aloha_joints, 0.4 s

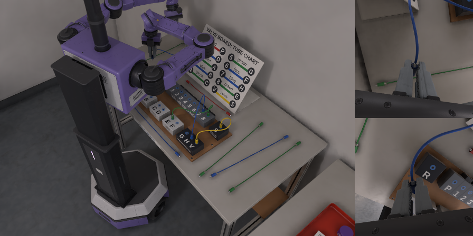R joints 96 19 90 108 62 112 26, 379 15 991, -5 -3 -100, 45 -89 0, 11. L joints 100 3 65 36 102 106 -134, 621 38 993, -20 -26 -95, -78 62 0, 11. Torso joints 754. Base. Camera -649 -889 2045, 53 39 -76, 57 -82 -2
[1.752, 0.046, 1.127, 0.624, 1.773, 1.850, -2.339, 0.12, 1.670, 0.330, 1.565, 1.877, 1.086, 1.950, 0.448, 0.12, 0.754, 0.000, 0.000, 0.000]

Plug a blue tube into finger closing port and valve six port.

[1.743, 0.082, 1.157, 0.658, 1.802, 1.824, -2.276, 0.00, 1.678, 0.350, 1.559, 1.880, 1.079, 1.936, 0.409, 0.00, 0.754, 0.000, 0.000, 0.000]
